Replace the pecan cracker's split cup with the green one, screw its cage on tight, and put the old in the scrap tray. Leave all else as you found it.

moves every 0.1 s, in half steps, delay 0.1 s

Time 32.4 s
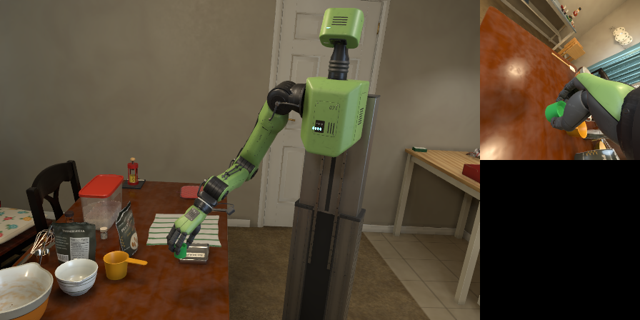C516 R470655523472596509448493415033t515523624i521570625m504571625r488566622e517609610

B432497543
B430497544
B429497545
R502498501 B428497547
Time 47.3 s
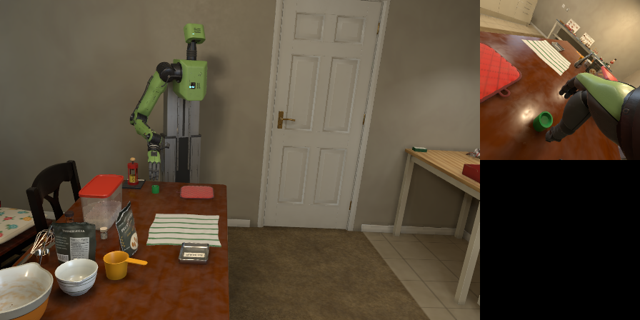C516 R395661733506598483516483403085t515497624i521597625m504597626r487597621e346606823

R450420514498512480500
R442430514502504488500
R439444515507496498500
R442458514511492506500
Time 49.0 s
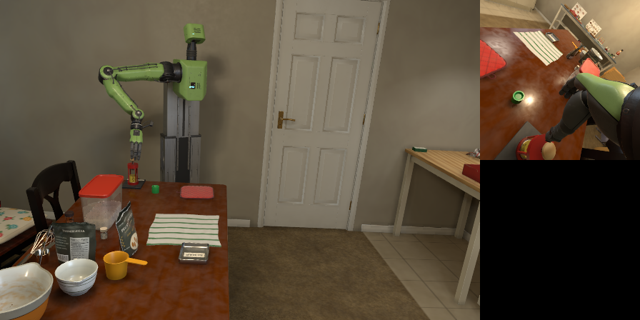C516 R371642740492600499524501403085t515497624i521597625m504597625r487597621e319541782

R500492500e499494502
R502488501e497490503
R502490501e499492502
hold
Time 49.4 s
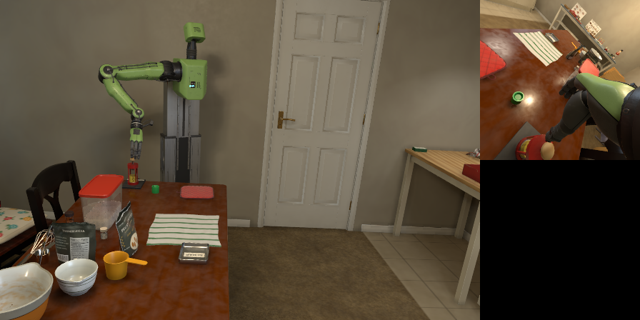C516 R371640740492600499524501403085t515497624i521597625m504597625r487597621e319540782

R500500500
hold
hold
R487508510498518496500
R474518520498538490500
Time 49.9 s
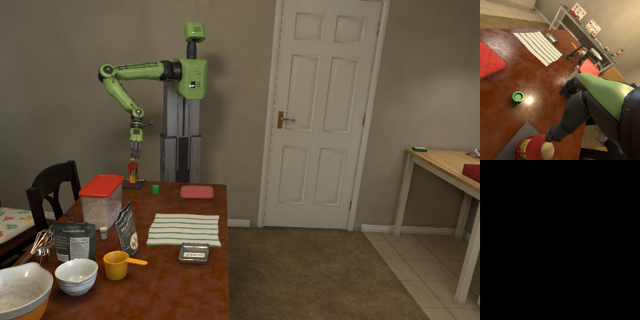C516 R369642741495600499514500401085t515497624i521597625m504597625r487597621e318542784

R462528531496552489500
R456536539496564492500
R457544543499572494500
R463550539501578496500
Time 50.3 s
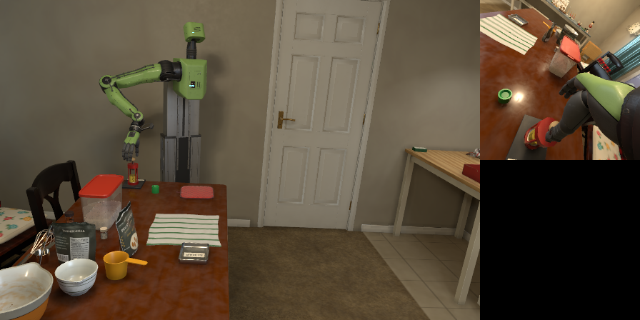C516 R360651749500600499464499407085t515497624i521597625m504597625r487597621e314563808

R480550530504586495500
R498546519504590495500
R507534504504592495500
R508520491503590500500
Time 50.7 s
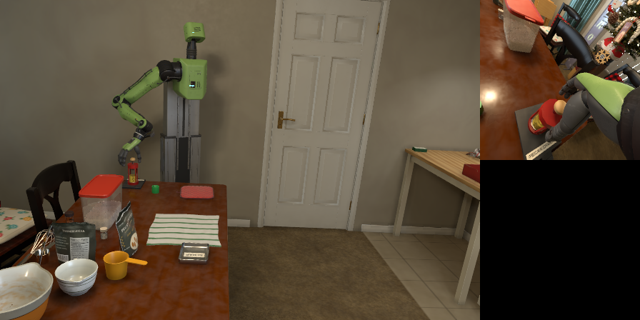C516 R360660753504600500413504451085t515497624i521597625m504597625r488597621e331592822

R503510490500590503500
R499504494498586506500
R497500497496570507500
R497498500496552507500
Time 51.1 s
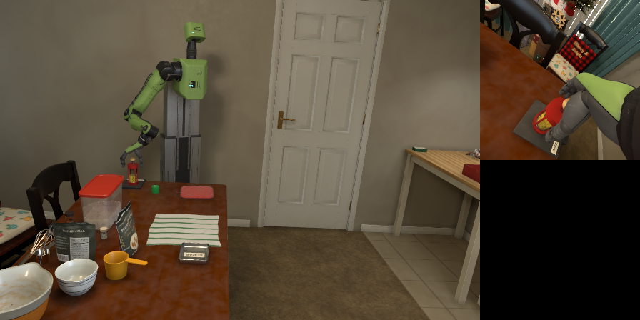C516 R360661752500600497400500502085t515497624i521597625m504597625r488597621e346604815

R496498502498530506500
R497498500497512503500
hold
R500498500500500500500
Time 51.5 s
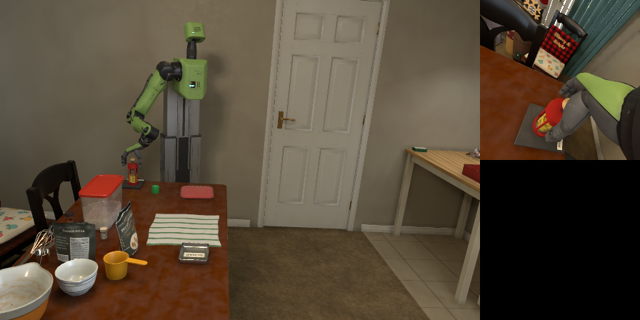C516 R360661752497600496401498517085t515497624i521597625m504597625r488597621e349605813

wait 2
Rt500504500i500496500m500496500r500495500
R498500499500498500500t500512500i500488500m500488500r500488500
Ri500488500r500487500
R500500500502498501500t500511500i500488500m500488500r500488500
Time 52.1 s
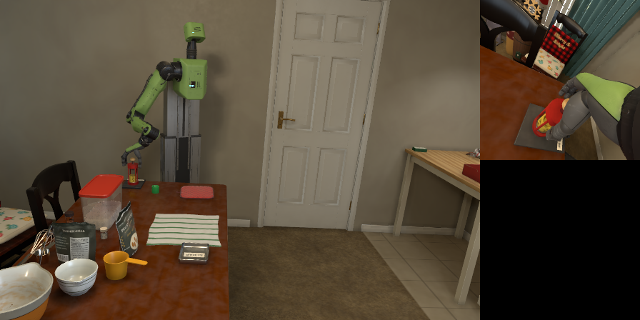C516 R359661752497600496401498516065t515506625i521586625m504587626r488587621e349605813

Rt500510500i500488500m500488500r500488500
R500498500500498500500t500499500i499500500m500500499r500496500
R500500500500498500500t501507500i499499500m500502500
Rt501520498i499493499m500499499
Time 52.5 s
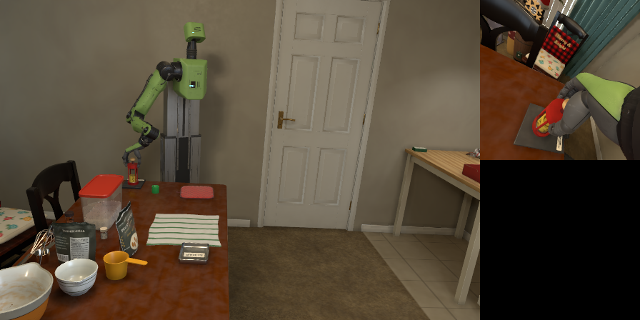C516 R359661752497600497401498515057t515509625i521580626m504582625r488579621e349605813

R500500500500498500500t502534493i500484497m500492498
Rt502533493i500486497
R497498503502498501500t503536491i500480496m500488498r500496500
R496498502r500494500
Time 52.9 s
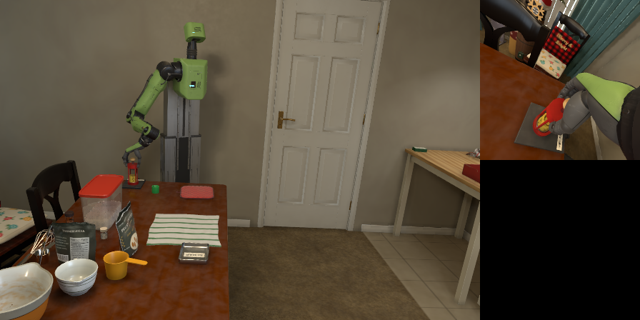C516 R360661751498600497401498514051t515513624i521578625m504580625r488579621e349605813

R496498502502498501500
hold
R497500500503494500500
R497500500506488499500
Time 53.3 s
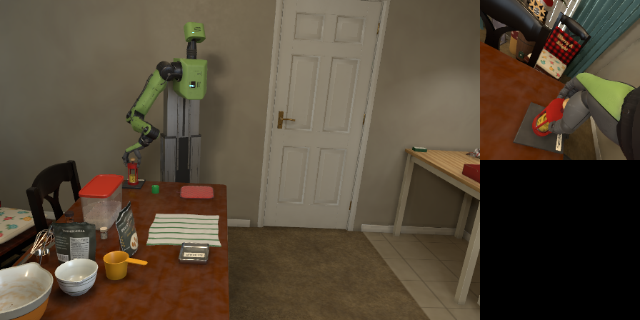C516 R360661752498600498401498512050t516513625i521577625m504579625r487574621e348605813

R497498500504480498500
R497498500501472496500t499534491i499482496m501490498
R498498499501468496500t497533492m501491498
R498498499501466496500t494532493i500483497
